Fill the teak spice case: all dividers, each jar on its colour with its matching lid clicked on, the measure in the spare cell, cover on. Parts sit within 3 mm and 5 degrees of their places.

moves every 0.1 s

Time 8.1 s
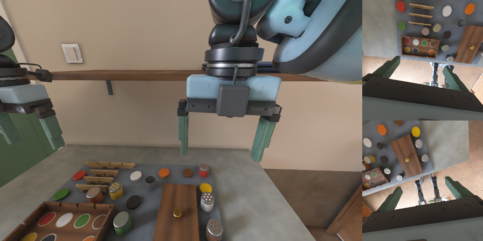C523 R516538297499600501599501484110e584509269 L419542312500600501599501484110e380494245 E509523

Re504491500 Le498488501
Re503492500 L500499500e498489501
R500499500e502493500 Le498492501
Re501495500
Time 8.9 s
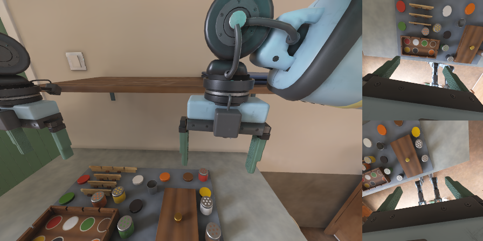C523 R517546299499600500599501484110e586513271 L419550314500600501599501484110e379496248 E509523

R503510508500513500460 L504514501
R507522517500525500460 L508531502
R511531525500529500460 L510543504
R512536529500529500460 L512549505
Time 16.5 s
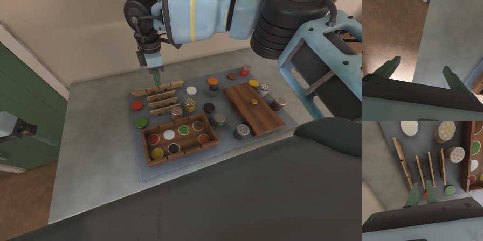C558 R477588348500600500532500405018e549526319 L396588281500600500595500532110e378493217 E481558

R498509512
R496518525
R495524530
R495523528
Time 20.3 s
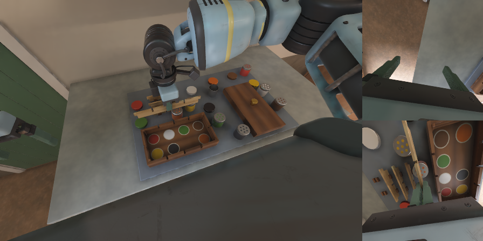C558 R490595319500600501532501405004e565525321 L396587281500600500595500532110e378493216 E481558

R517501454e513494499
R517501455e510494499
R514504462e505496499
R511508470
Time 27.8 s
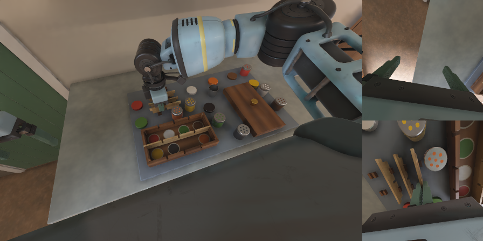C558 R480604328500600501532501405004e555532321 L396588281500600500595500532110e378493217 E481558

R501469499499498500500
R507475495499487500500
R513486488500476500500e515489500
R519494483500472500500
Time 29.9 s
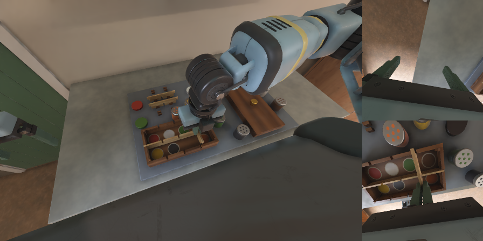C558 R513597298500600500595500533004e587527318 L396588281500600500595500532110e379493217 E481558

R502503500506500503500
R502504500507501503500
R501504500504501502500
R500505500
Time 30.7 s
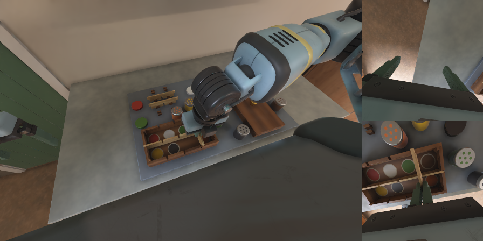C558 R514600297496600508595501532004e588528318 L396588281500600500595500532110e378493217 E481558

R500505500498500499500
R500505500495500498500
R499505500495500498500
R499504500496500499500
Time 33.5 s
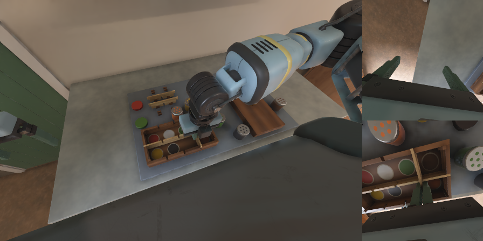C558 R513607297499600500595501532004e586532319 L396588281500600500595500532110e379493217 E481558

R501505500
R500505500
hold
hold
hold
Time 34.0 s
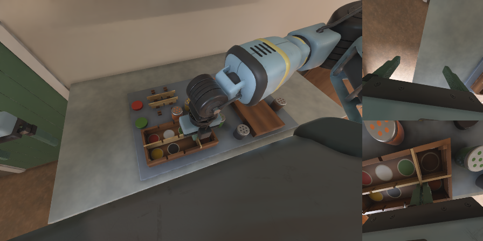C558 R513608297499600500595501532004e586533319 L396588281500600500595500532110e379493217 E481558

R500501500500500500514
R500500500
hold
R500497500
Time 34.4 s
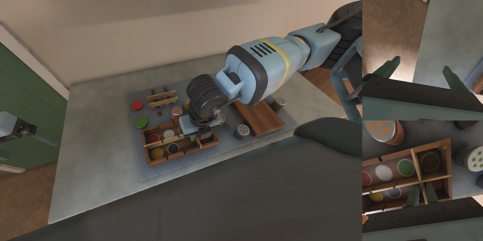C558 R513608297499600500595501532018e586533319 L396588281500600500595500532110e379493217 E481558

R500488500
R499479501500502500500
R494478507500512500500
R488482514500524500500
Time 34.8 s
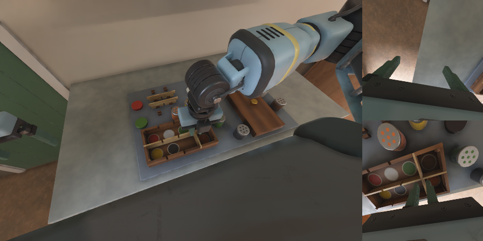C558 R512599300499600500598501519018e586529319 L396588281500600500595500532110e378493217 E481558

R480490522499529500500e485493503
R475497528499529500500
R474500530500529500500
R474500530500529500500
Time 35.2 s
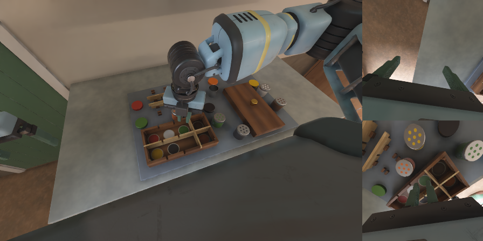C558 R501598312499600500597501474018e578528320 L396588281500600500595500532110e379493217 E481558

R474500530500529500500
R473500529501529500500
R473500530501529500500e474498501
R474500530500529500500
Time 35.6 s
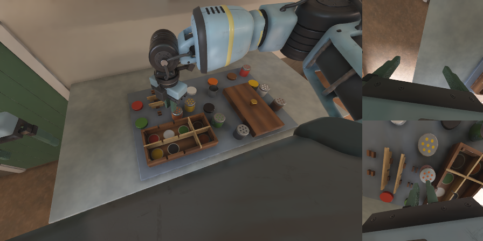C558 R489598326500600500576500435018e567529322 L396589281500600500595500532110e378494217 E481558

R474500529500529500500
R474501528500528500500
R477501525501528500500
R483503519501527500500
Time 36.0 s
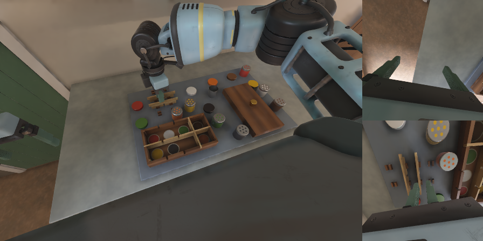C558 R478599337500600500540500409018e554531321 L396589281500600500595500532110e379493218 E481558

R491503511501517500500
hold
hold
hold
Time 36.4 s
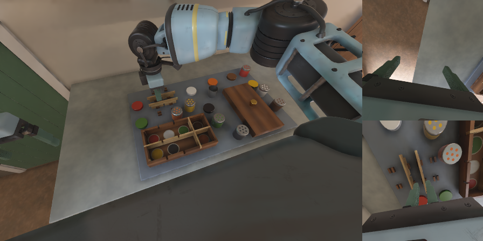C558 R477600339500600500531500405018e551532321 L396589281500600500595500532110e378493218 E481558

R500514499500499500500
R500527498
R500527498500499500500
R500518500
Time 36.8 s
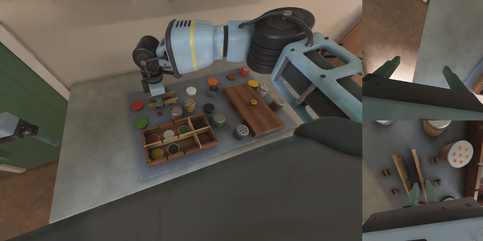C558 R477609338500600500532500405018e550536321 L396589281500600500595500532110e378493217 E481558

R500509500
hold
hold
R500500500500500500482
hold
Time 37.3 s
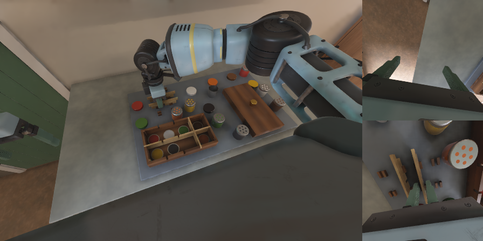C558 R477611338500600500533500405014e550538321 L396589281500600500595500532110e378493218 E481558

hold
hold
hold
hold
R500491500
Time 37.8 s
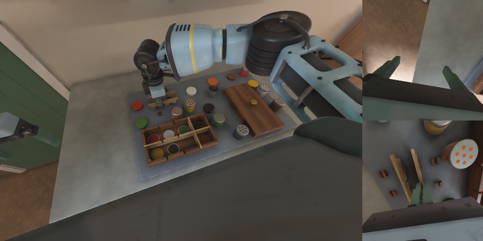C558 R477610338500600500533500405004e550538321 L396589281500600500595500532110e378493217 E481558

R500480500
R500471500
R501469498500498500500
R505476491500487500500e509483500
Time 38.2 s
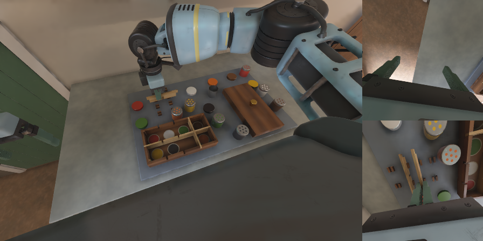C558 R477598338500600501536501407004e552532321 L396589281500600500595500532110e378493217 E481558

R509487482499476500500
R513495474499472500500
R515499469500471500500
R517500468500471499500
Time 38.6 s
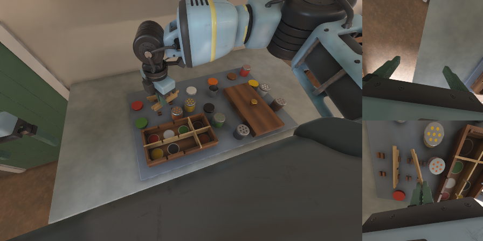C558 R483595325500600501572501431004e559528321 L396588281500600500595500532110e378493217 E481558

R517500468500471499500
R516500468499471500500
R516500468499472500500e513496500
R516501468499472499500e511495500
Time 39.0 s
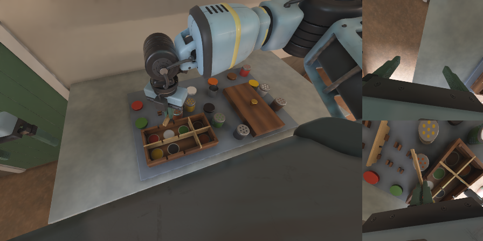C558 R491595311500600500595500468004e566527321 L396588281500600500595500532110e378493217 E481558

R516500468500471499500
R516500468500471500500
R516501469499472500500
R513504474499472500500
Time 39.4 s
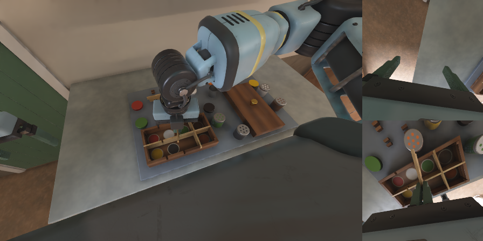C558 R498595297500600500599500512004e570526321 L396588281500600500595500532110e378493217 E481558

R509506481499473499500
R505505490500484499500e498499500
R501502497500495500500
hold
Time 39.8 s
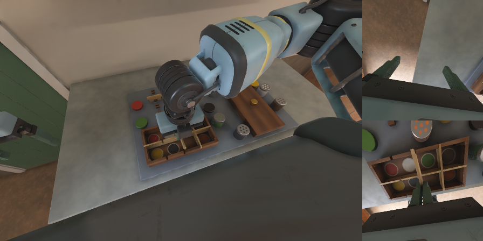C558 R500597293500600500595500532004e570527321 L396588281500600500595500532110e379493217 E481558

hold
hold
R501502500504500502500
R502504500509500504500
R501504500509500504500
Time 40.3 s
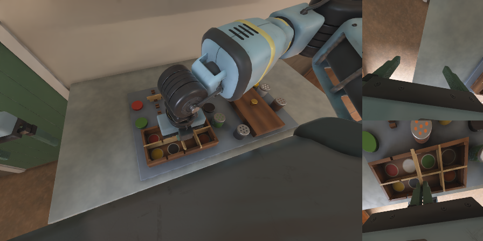C558 R500598293497600506595501532004e571526321 L396588281500600500595500532110e379493217 E481558

R500504500505501502500
R500504500
R501503499
R501502498
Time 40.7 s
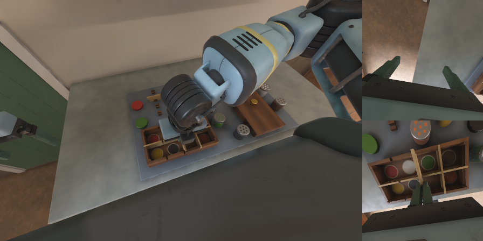C558 R500599293495599511595501532004e570527321 L396588281500600500595500532110e379493217 E481558

R500503499
R500505500498500499500
R500505500496500499500
R500505500494500498500
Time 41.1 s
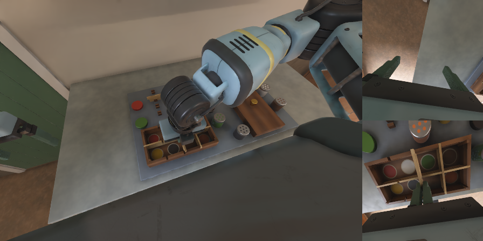C558 R500601293496600508595501531004e570528321 L396588281500600500595500532110e379493217 E481558

R500504500494499498500
R500504500495499499500
R500505501497500499500
R500506501
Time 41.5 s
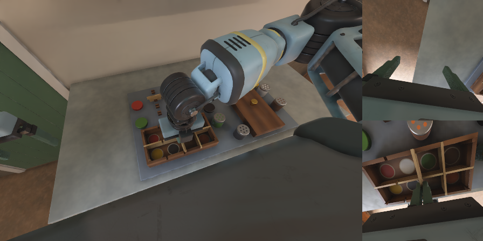C558 R500603293498600500595501532004e571531321 L396588281500600500595500532110e378493217 E481558

R499505501499500500500
hold
hold
hold
R499502499
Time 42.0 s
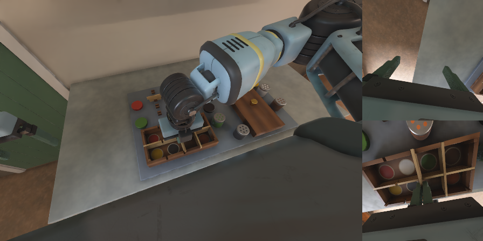C558 R500604293499600500595501532004e571531322 L396588281500600500595500532110e378493217 E481558

R499501499
R498501499
R497502499
hold
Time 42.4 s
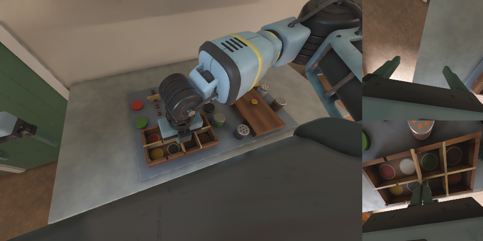C558 R499604293499600500595501532004e570531321 L396588281500600500595500532110e378493217 E481558

R498502499
R500501500
R501501500
R502501501
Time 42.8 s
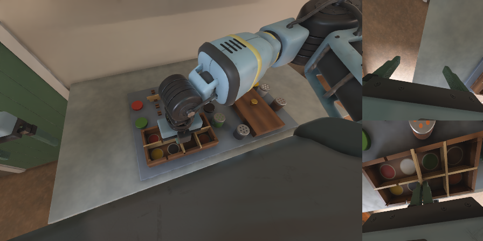C558 R499604293498600500595502532004e570532322 L396588281500600500595500532110e378493217 E481558

R503502501500501499500
hold
R499501500500500500500
R498501499500499500500
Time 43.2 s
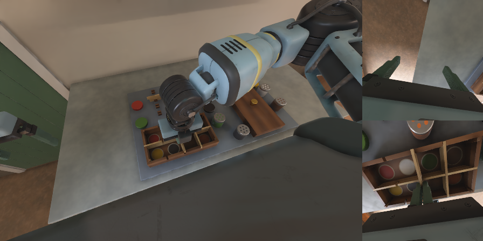C558 R500605293499600500595501532004e570532322 L396588281500600500595500532110e379493217 E481558

R497501499
R498503500
R500504500
R501505500
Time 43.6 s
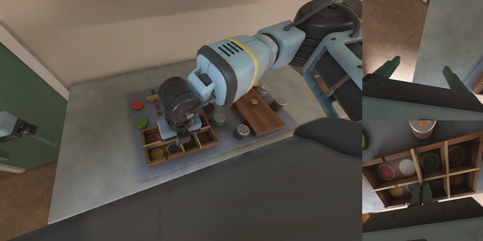C558 R499606293499600500595501532004e569533322 L396588281500600500595500532110e379493217 E481558

R501506500
R501506500
hold
R500502501
hold
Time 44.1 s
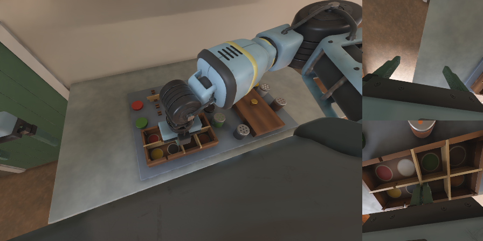C558 R499608293499600500595501532004e569534322 L396588281500600500595500532110e378493217 E481558

hold
R500501501500500500514
R500500501e500495500
Re500495500
R500497500
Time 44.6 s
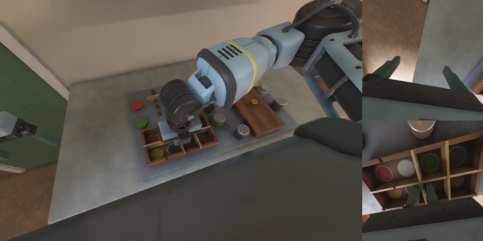C558 R499608293499600500595501532018e569533322 L396588281500600500595500532110e379493217 E481558

R500488499
R499480501500502500500
R495479510500513500500
R491482520500524500500
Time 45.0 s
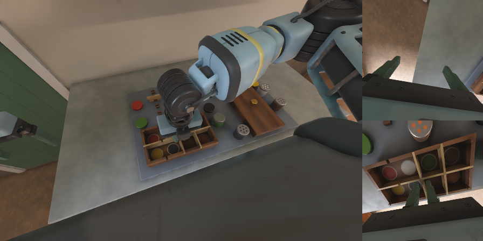C558 R499602294499600500596501529018e570529321 L396588281500600500595500532110e378493217 E481558

R486489530500528500500
R483496537500529500500
R482500539500529500500e488499500
R482500539500529500500
